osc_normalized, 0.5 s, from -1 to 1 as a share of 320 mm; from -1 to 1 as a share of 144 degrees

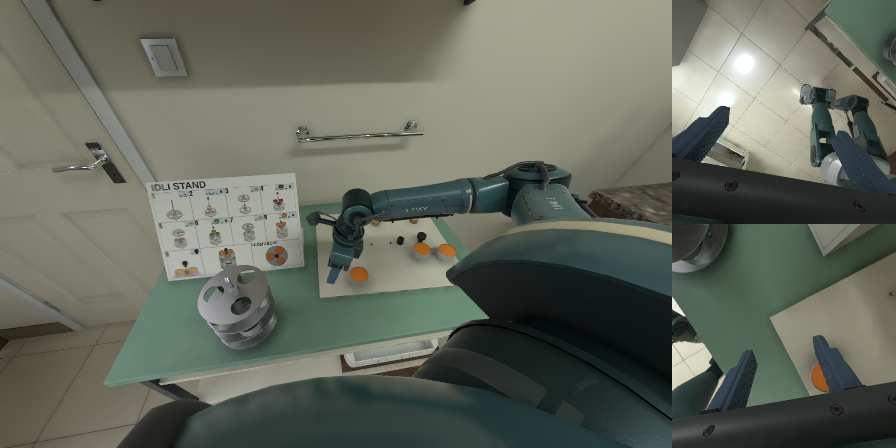R 402 -248 122, 16 17 -97, 73 -68 0, 61. L 277 401 502, 0 0 -100, 0 -100 0, 110. Base. Head -34 41. Camera 99 -47 596, 62 -42 -66, -56 -83 0

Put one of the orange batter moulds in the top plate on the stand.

[-0.031, -0.214, -0.129, -0.059, 0.054, -0.015, -0.19, 0.000, 0.000, 0.000, 0.000, 0.000, 0.000, -1.00, 0.000, 0.000, 0.000, 0.000, 0.000]
